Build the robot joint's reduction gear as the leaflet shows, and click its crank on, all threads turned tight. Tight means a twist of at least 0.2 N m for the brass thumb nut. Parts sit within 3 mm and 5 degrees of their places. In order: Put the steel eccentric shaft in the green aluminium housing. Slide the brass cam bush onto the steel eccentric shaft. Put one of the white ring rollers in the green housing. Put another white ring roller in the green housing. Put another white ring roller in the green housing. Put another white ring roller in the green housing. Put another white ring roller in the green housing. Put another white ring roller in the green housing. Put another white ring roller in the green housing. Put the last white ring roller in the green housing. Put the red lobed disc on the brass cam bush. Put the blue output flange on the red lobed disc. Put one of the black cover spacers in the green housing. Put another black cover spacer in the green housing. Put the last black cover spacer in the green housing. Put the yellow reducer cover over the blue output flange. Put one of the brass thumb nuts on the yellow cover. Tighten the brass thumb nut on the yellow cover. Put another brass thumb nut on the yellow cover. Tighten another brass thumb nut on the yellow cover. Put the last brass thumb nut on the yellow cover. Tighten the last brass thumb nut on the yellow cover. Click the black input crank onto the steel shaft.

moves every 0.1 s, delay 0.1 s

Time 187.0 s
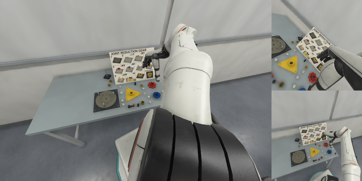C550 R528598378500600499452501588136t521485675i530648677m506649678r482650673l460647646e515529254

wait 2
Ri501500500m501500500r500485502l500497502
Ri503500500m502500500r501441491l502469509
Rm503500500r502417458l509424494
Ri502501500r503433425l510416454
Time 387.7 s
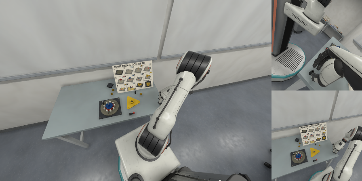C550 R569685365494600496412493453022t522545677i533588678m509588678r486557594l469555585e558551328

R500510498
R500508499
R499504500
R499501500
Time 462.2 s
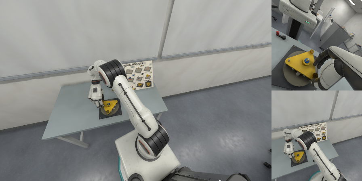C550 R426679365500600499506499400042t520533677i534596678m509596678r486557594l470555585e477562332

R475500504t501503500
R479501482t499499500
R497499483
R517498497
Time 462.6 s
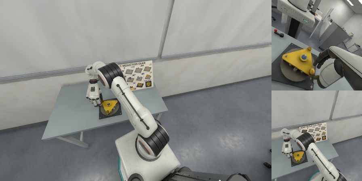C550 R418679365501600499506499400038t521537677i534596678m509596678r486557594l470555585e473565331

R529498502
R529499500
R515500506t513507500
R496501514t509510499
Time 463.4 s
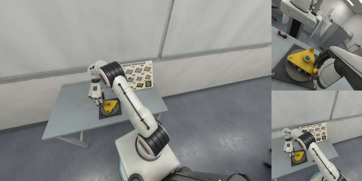C550 R422679369501600499505499400037t522538677i534596678m509596678r486557594l470555585e474567334

hold
hold
Rt500505500i500494500m500495500
Rt500504500
Rt500504500i500494500m500495500
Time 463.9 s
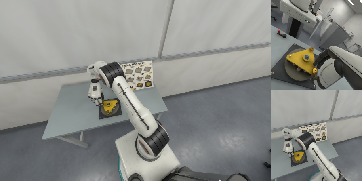C550 R422679369501600499505499400036t521538676i534595678m509595678r486557594l470555585e475566334

Rt500504500i500494500m500495500
Ri500494500m500495500
Rt500504500i500493500m500495500
Rt500499500i500493500m500495500
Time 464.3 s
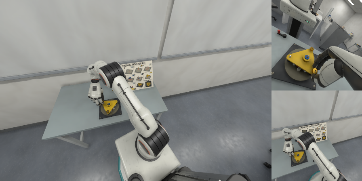C550 R422679369501600499505499400021t522543677i534585679m509587678r486557594l470555585e475566334

Ri500493500m500495500
Rt500501500i500497499m500499500
Rt501513497i498493497m499496498r500500498l501500498
Rt502525493i497489495m499491495r500500496l501500496
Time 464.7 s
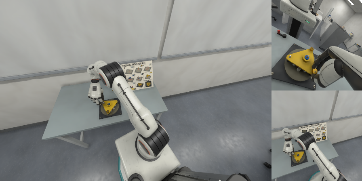C550 R422679369501600499505499400018t522543677i535581679m509584678r486557594l470555585e475566334

Rt503532488i496484493m499486493r500500496
R501499500500512500500t503530489r500500496l501501496
R500499499500533500500t503530489i497483493r500500496l501501496
R500498499500548500500r500501496
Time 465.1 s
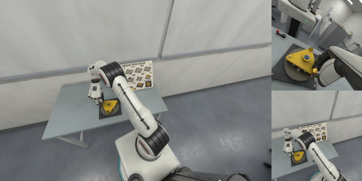C550 R422679369501600499491499400013t520547676i534581678m509582677r486557588l470556579e478563334

R500498499501553501500t506529490i496484494r500501496l500501497
R500498499501555501500t508529490m499487494r500501496l500501497
R500498500501554501500
R500498501501541501500t512530490i496486495r499501497l500501497
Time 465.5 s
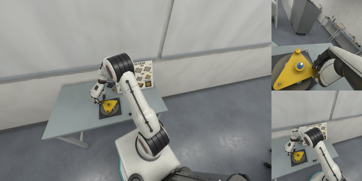C550 R422680369502600499429500429012t515547676i534578677m509583677r486558584l470557576e487552329

R500498501501521501500
Rt516529490m500485493r499502498l500501498
hold
hold
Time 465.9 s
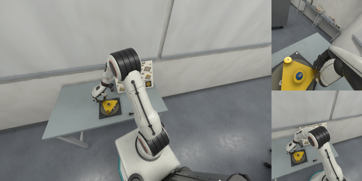C550 R422680369501600498408501460012t513548675i534578678m509584677r486559581l469559573e492546324

R499498501501520501500t518529490m499484493r500502499
R498498501501539501500
R498498501501547500500
R499497502501544500500t519530489
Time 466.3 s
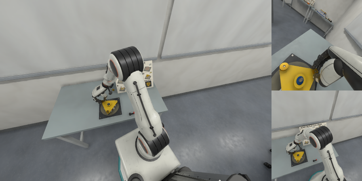C550 R422680369500600498401500487012t514547675i534577678m510584677r486561580l469559572e495542320

R500498502501528500500
R501498502t522531489m498483492
R500498503502503500500
Rt501525491i497487495m498479491
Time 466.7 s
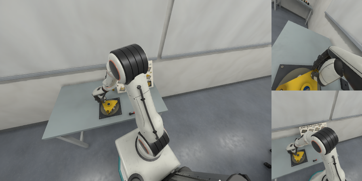C550 R422679369500600498404501528000t534558673i533575677m509584678r486561580l469559572e497537312

Rt493515495
Rt494514495i498491497m500487495
Rt498505498i499498499m501496498
Rt501501500i500501500m500501500
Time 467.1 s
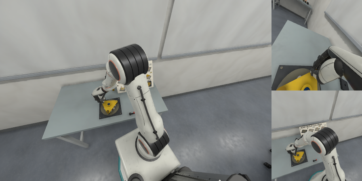C550 R421679369500600499404501528000t534557674i533574677m508584678r486561580l469559572e497537312

Rt500499499i500502499m500501499
Ri499502499m500501499
Rt499497500i499502499m500501499
Rt496492502i500506500m500505500r500499502l500499502
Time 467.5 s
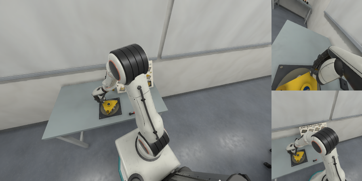C550 R422679369500600499404501529006t536556673i534580677m509587678r486561580l469559572e497537312

Rt489483503i500514500m500509500r500500505l501496504
Rt485480503i500516500m500506500r500497508l501498507
R501499500500499500500t484482502i500509501r500499504l501499505
R501498499t494496501i500501501r500496506l500500503
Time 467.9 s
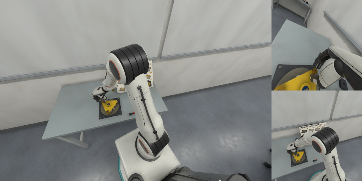C550 R422679370500600499404501529039t521535676i534596678m509595678r486559587l470556579e497537311

R501491499t500504500r500497505l500500502
R500483499l500500502
R500476499r500500503l501500502
R501474499r500501502l501500502
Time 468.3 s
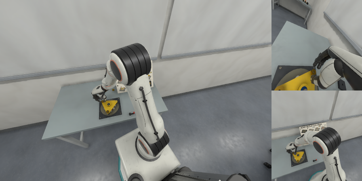C550 R422673370500600499404501529035t521538676i534594678m509595678r486556592l469556581e500535308

R501482500l501500503
R501493500
hold
hold
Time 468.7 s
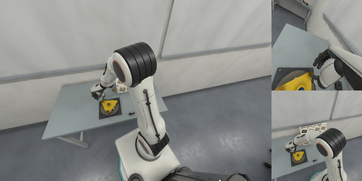C550 R422669370500600499404501529035t521539676i534594678m509595678r486557594l470556584e501533306

hold
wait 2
R500499502500501500500
R499499506501503501500
R497499511502505501500
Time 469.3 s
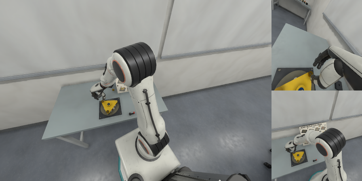C550 R421669371500600500405500530035t521539676i534594678m509595678r486557594l470556584e501534306

R495499517502507501500
R493498522503509501500
R493498525503511502500
R492498529504513502500
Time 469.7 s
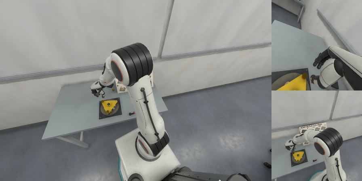C550 R418669380499600503410498543035t521539676i534594678m509595678r486557594l470556584e499535309

R493498532505515502500
R494498535505517502500
R496498537505518502500
R497498539505520502500
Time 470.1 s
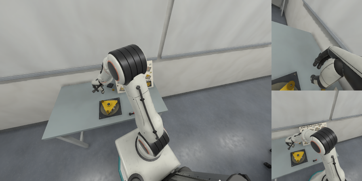C550 R415669396497600509423492563035t521539676i534594678m509595678r486557594l470556584e495538313

R500498540505522502500
R503497539505523501500
R506498537504524501500
R509501534504525500500
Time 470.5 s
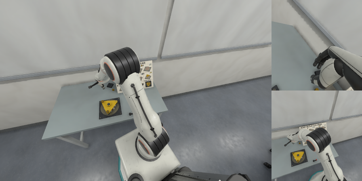C550 R416670410499599514444488582035t521539676i534594678m509595678r486557594l470556584e491542316

R512503531504525500500
R514505525503525500500
R515505520502525499500
R515505516502524498500
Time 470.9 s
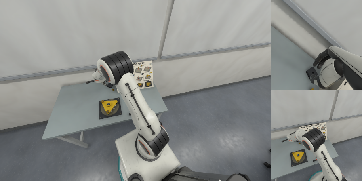C550 R421672423504599516479485597035t521539676i534594678m509595678r486557594l470556584e485547321

R513504511502523497500
R510503506502522497500
R507501501501520497500
R505500497501518497500
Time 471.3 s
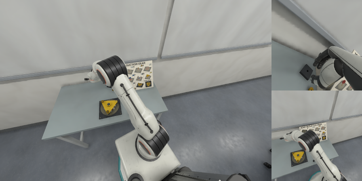C550 R427674428513598515515484597035t521539676i534594678m509595678r486557594l470556584e478555324

R503500493500517497500
R502500489499517497500
R502501487498516497500
R500502485498514497500
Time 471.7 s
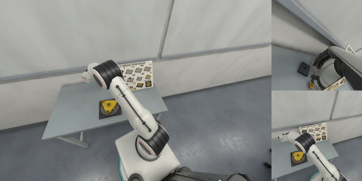C550 R428674424519598510538483591035t521539676i534594678m509595678r486557594l470556584e472560325

R499502484497513498500
R499502483497512499500
R499502483497511499500
R498502484497509499500
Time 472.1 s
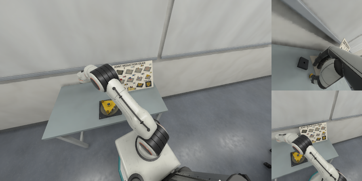C550 R428675417522597504553485584035t521539676i534594678m509594678r486557594l470556584e469564325

R498501486497508499500
R498501488497506499500
R499501491498504499500
R500501493498503500500
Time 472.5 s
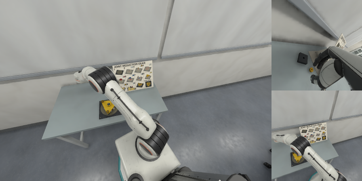C550 R426676411523597498561487578035t521539676i534594678m509595678r486557594l470556584e466567325

R501500496499502500500
hold
R501499499
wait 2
R509506504
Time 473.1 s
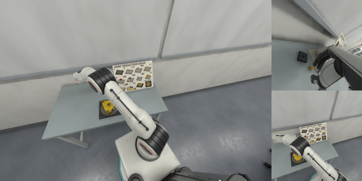C550 R426676410524597496563488577035t521539676i534594678m509595678r486557594l470556584e465568325

R516513509500501501500
R521518512
R519517512
R517515510
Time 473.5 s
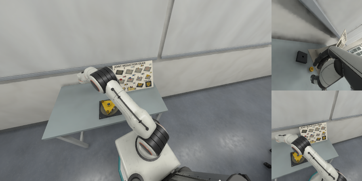C550 R432683414523597496564488576035t521539676i534594678m509595678r486557594l470556584e467570329

R514512508
R510511505
R506512502
R503512500
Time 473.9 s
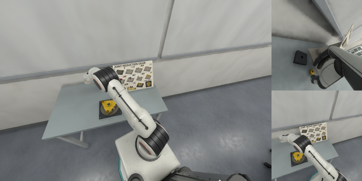C550 R437688417523597496564488576035t521539676i534594678m509595678r486557594l470556584e467572331

R502511500
R501506500
R502503499
hold
